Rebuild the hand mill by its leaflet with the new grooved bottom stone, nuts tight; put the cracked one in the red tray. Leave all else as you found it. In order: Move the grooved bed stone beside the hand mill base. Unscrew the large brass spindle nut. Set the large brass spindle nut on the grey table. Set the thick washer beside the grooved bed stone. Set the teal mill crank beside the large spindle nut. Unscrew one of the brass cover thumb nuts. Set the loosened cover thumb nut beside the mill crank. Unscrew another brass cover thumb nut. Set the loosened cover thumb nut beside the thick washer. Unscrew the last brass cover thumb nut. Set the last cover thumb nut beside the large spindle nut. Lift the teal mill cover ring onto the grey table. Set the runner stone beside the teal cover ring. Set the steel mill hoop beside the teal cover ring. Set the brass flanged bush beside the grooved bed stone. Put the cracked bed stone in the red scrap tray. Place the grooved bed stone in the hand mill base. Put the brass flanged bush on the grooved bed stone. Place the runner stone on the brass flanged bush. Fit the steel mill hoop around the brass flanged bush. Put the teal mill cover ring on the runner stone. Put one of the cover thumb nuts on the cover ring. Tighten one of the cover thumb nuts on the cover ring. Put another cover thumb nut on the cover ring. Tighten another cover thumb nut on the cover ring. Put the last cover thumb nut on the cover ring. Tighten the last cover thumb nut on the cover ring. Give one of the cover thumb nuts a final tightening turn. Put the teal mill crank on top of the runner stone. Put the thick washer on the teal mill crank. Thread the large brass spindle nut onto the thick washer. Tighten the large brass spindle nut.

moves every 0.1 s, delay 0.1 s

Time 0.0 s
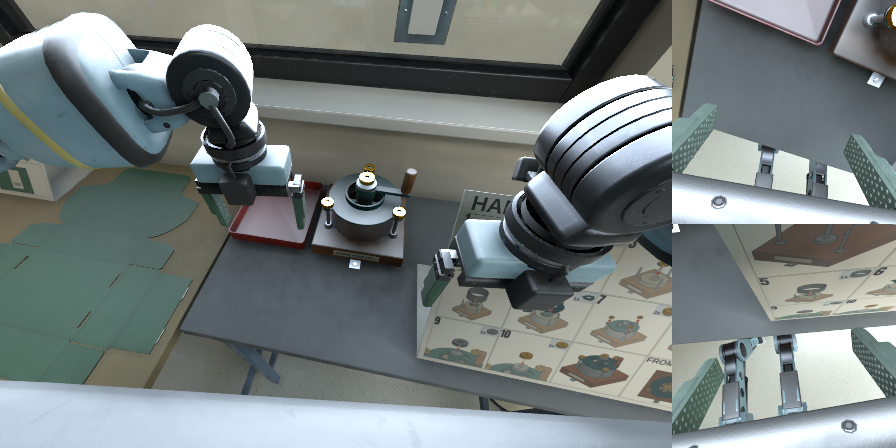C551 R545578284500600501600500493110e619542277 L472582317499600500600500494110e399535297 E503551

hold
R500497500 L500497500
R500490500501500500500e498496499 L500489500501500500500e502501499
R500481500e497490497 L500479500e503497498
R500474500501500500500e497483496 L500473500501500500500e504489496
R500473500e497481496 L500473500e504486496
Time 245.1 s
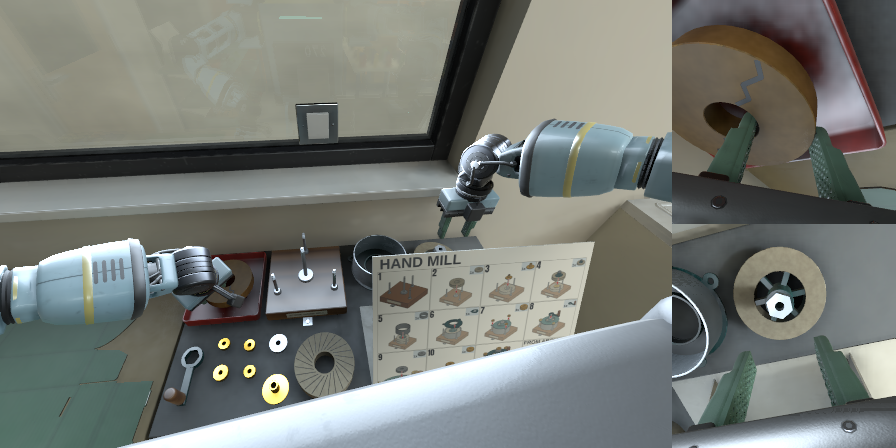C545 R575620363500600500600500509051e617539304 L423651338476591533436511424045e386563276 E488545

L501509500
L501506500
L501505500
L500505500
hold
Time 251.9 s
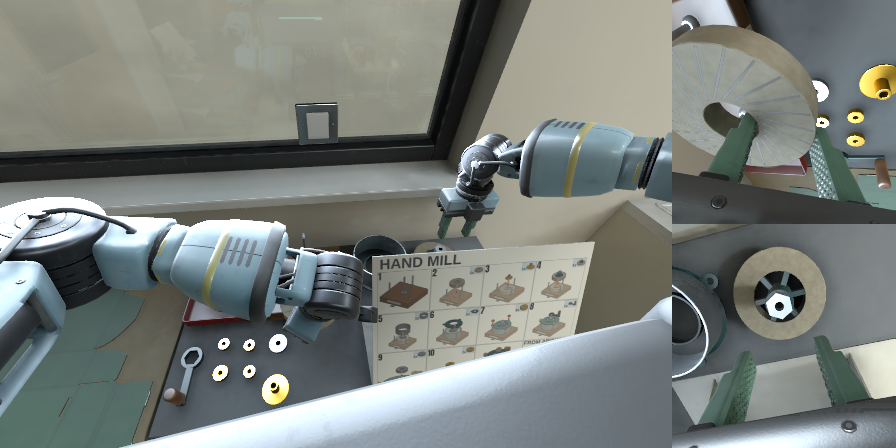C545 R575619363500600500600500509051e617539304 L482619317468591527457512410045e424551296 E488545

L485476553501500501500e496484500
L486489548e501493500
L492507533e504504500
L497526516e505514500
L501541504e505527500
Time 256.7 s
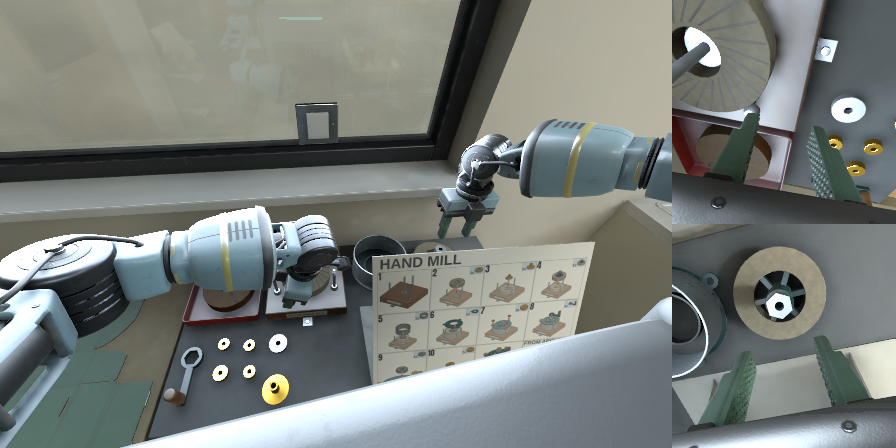C545 R575619363500600500600500509051e617539304 L473636324470595504514508401042e420569292 E488545

L496507459501455490500e471522483
L497508460502455491495
L497509460504455492500
L497509462506455493497
L496511462507455494500
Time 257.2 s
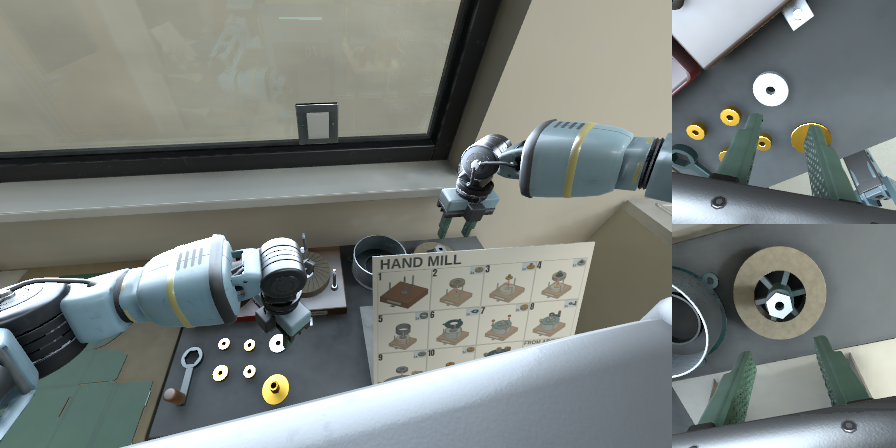C545 R575619363500600500600500509051e617539304 L471639302490599491583504445034e403582280 E488545

L496512464508457495500
L496512470507463496500
L497511478505472498500
L499507488503484499500e495507490
L500503496
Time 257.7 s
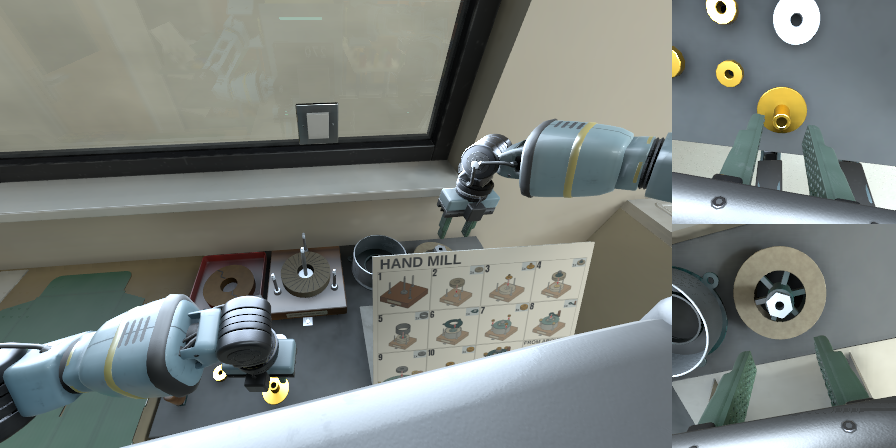C545 R575619363500600500600500509051e617539304 L469645287500600501600500507034e395591268 E488545

hold
hold
L500508500499501500500
L499515501
L499517501499500500500
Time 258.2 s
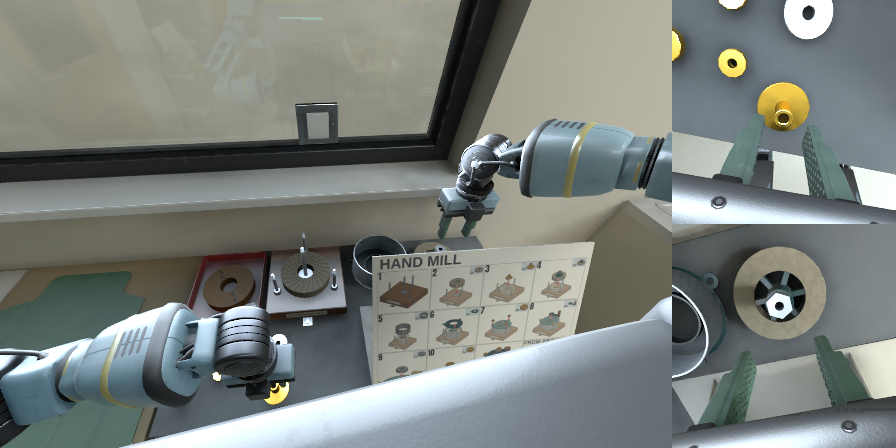C545 R575619363500600500600500509051e617539304 L469648286500600500600500508034e395592267 E488545

L500515501
L500513500
L500510499
L500505500
hold
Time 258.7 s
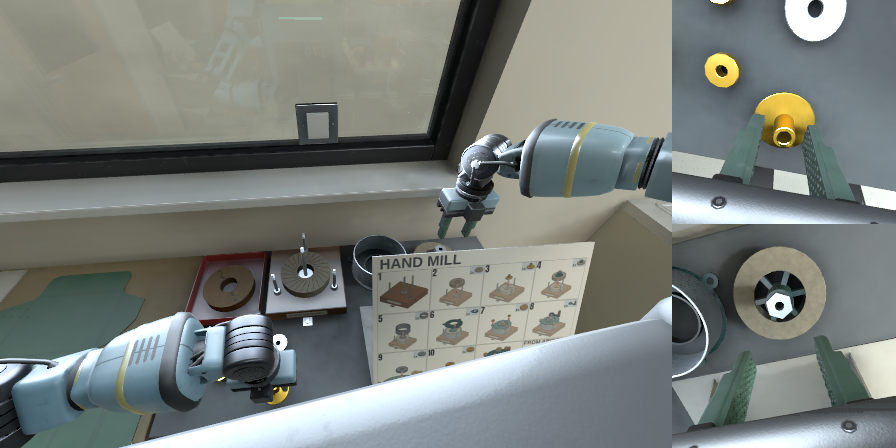C545 R575619363500600500600500509051e617539304 L469655287500600500600500508034e396594266 E488545

hold
hold
L500500500500500500474
hold
hold
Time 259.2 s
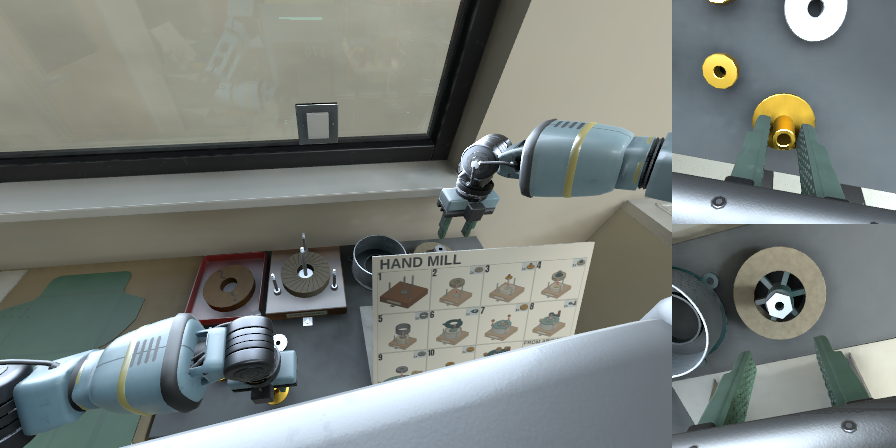C545 R575619363500600500600500509051e617539304 L469655287500600500600500508017e396594266 E488545

hold
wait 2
L500489504
L501476510
L505465525
L508460538
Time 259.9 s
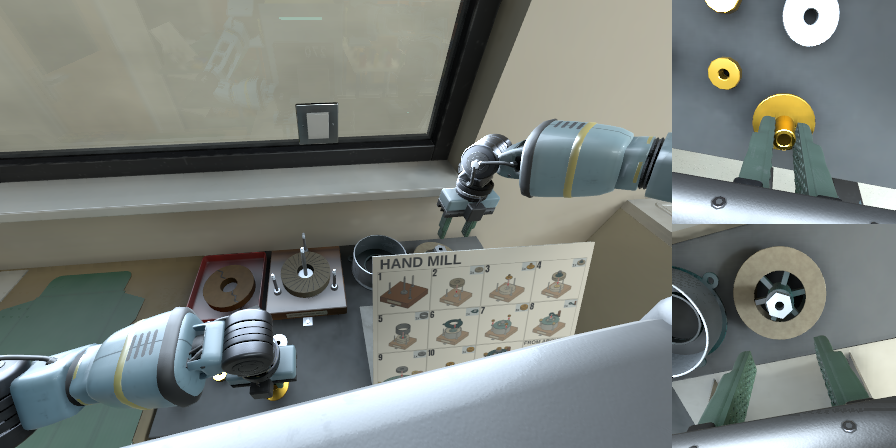C545 R575619363500600500600500509051e617539304 L470648290500600500600500508017e397591270 E488545

L509459548e516475530
L509461551e518473529
L510463553
L510464553
L510467554
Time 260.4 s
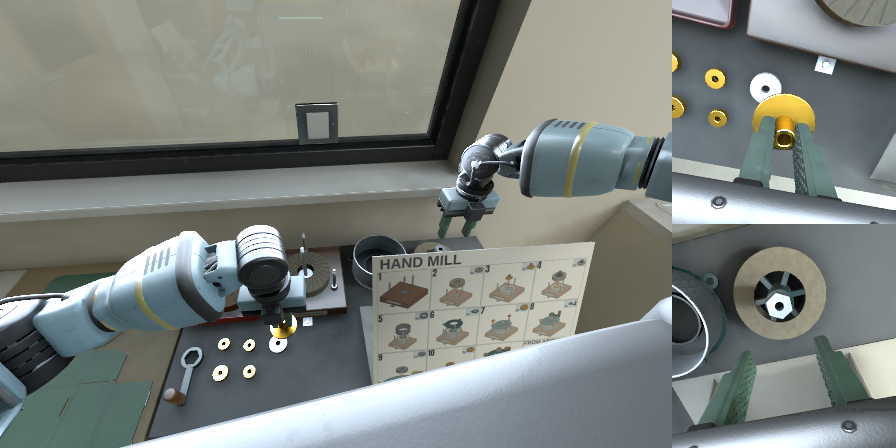C545 R575619363500600500600500509051e617539304 L475628316500600499600500508017e407578284 E488545

L510469555
L510472557
L510477555
L508488544
L505498531501500500500
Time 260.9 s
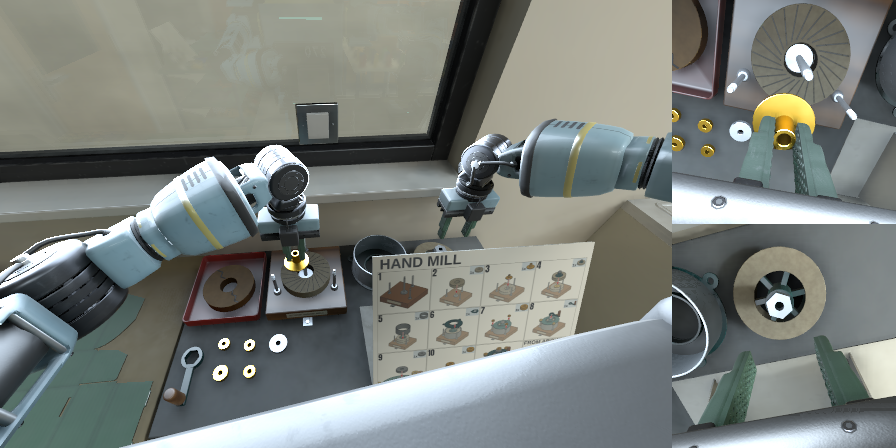C545 R575619363500600500600500509051e617539304 L480613345500600499600500508017e426565294 E488545

L502503516
hold
hold
hold
hold
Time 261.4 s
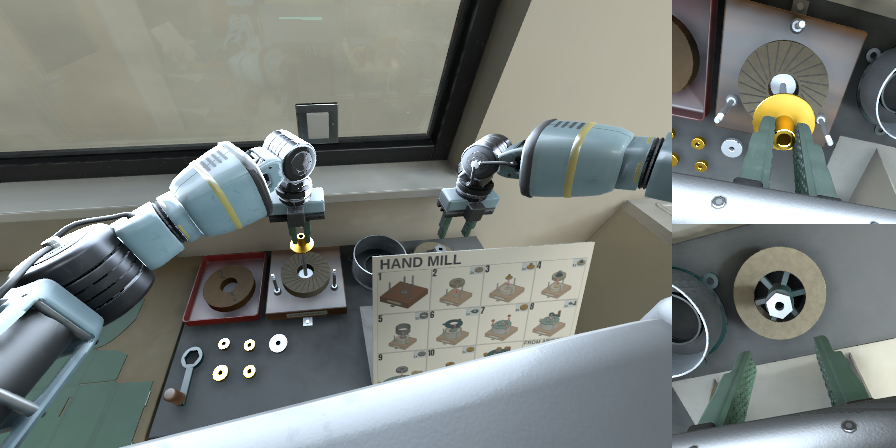C545 R575619363500600500600500509051e617539304 L481614351500600500600500508017e429565295 E488545

hold
hold
L500500501
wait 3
L500506499
L500512499
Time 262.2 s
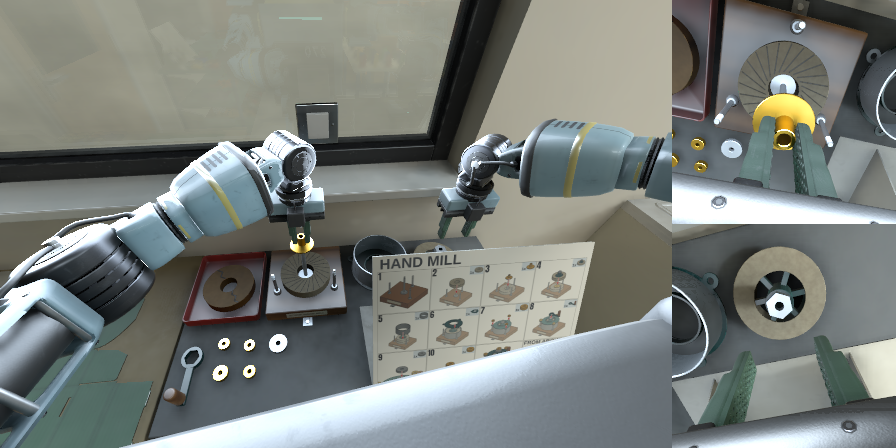C545 R575619363500600500600500509051e617539304 L481614352500600500600500508017e429565295 E488545

L499513499
L500510500e499501500
L500508500
L499506500
L500503500
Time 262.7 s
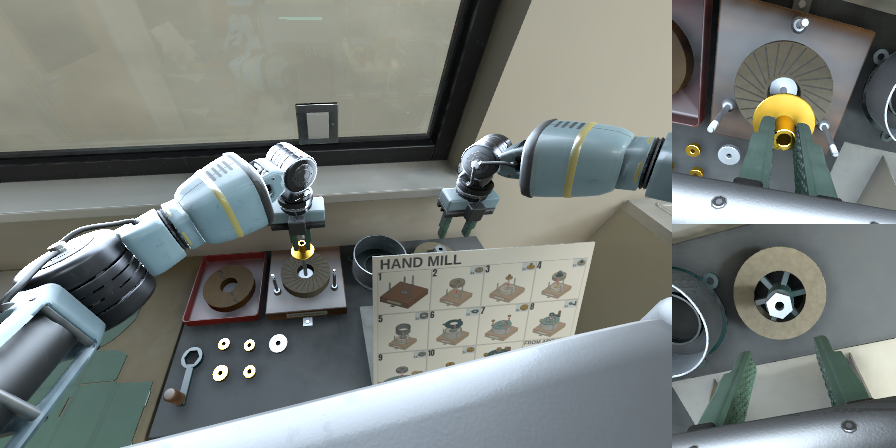C545 R575619363500600500600500509051e617539304 L481620351500600500600500508017e429567294 E488545

hold
L500500500
hold
L500502500
L500511500
L500522500
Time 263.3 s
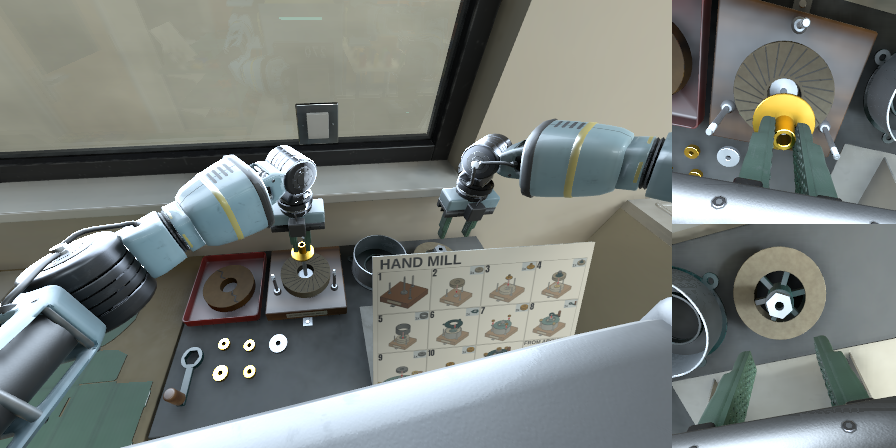C545 R575619363500600500600500509051e617539304 L481621351500600500600500508017e430568294 E488545

L500530499
L501532500
L500528500
L500521500
L500514500
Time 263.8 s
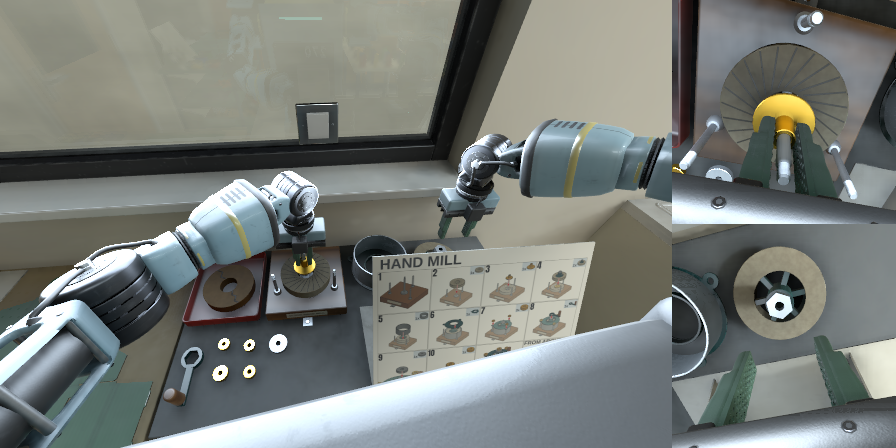C545 R575619363500600500600500509051e617539304 L481636351500600500600500508017e432575292 E488545

L500510500
L500506500
hold
hold
L500500500
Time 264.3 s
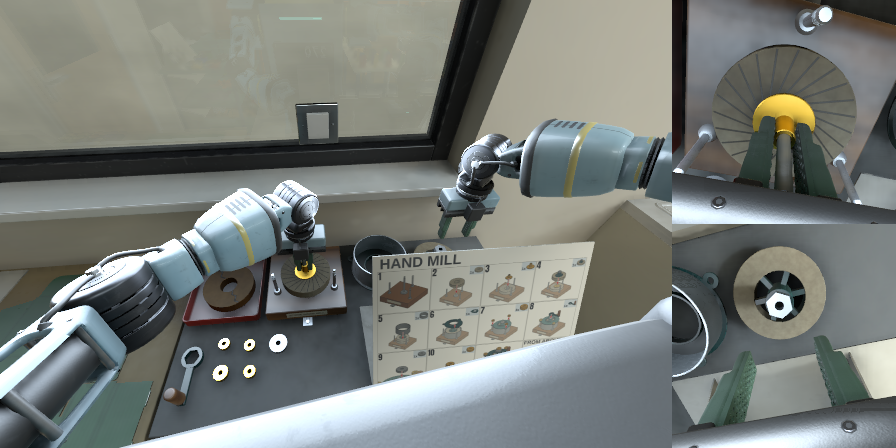C545 R575619363500600500600500509051e617539304 L481640351500600500600500508017e433576292 E488545

hold
hold
hold
L500500500500500500516
hold
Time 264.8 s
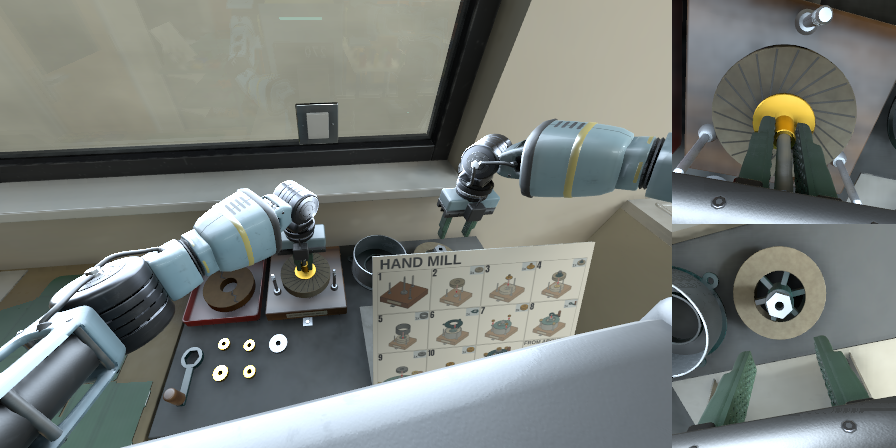C545 R575619363500600500600500509051e617539304 L481640351500600500600500508018e433576292 E488545

hold
hold
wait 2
R499514506 L500488500
R499527511 L500474499
R499533512 L497458497
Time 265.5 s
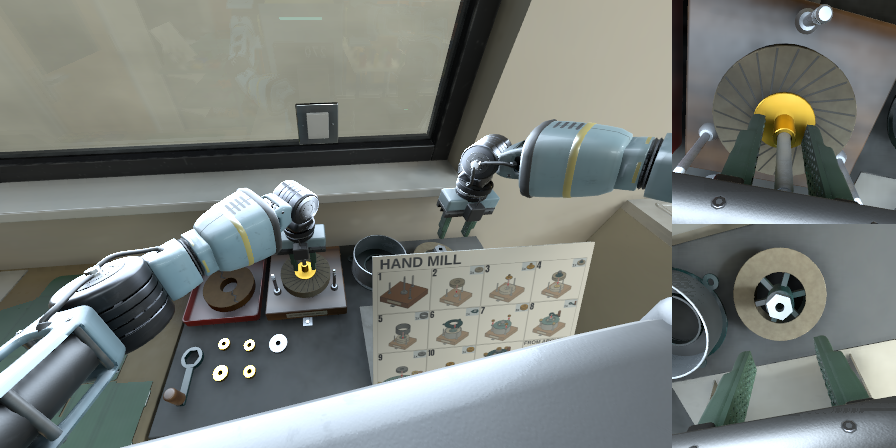C545 R575623365500600500600500509051e614542306 L481636351500600500600500508033e431574293 E488545

R499530510 L492448493499499500500
R499519505 L484445484499498500500
L475451474500497500500e459484495
R500500500 L465465464500495500500e449491487
L458480457499495500503e442491480
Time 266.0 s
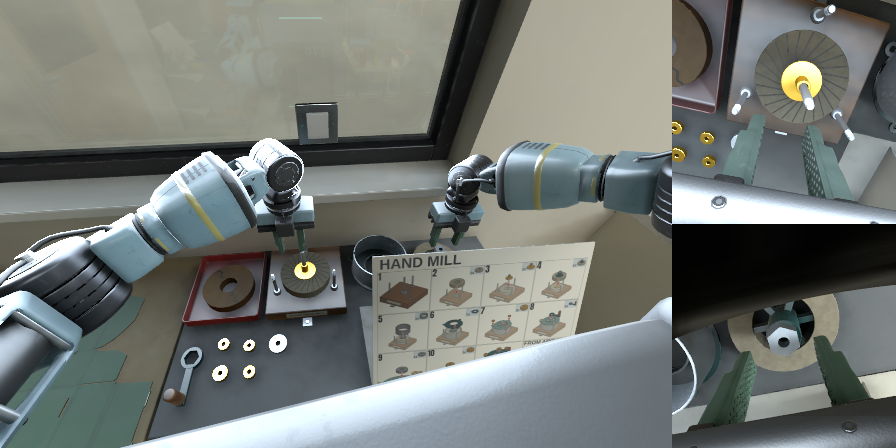C545 R574633368500600500600500508051e611546309 L473611343500600501599500512033e413566291 E488545

L455495454499494500500e441496474
L455505453499494500500e445502468
L456514453499494500500
L456518454499494500500
L456522455499494500500
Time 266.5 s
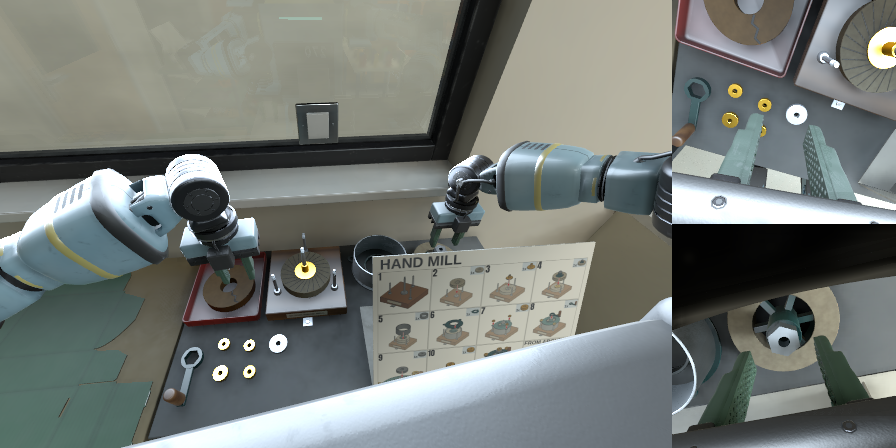C545 R574633368500600500600500509051e611546308 L449611318500600501597500522036e384568273 E488545

L457525456499494500500
L459528456499495500500
L462529459499495500500
L469526467499496500500
L477520477499497500500
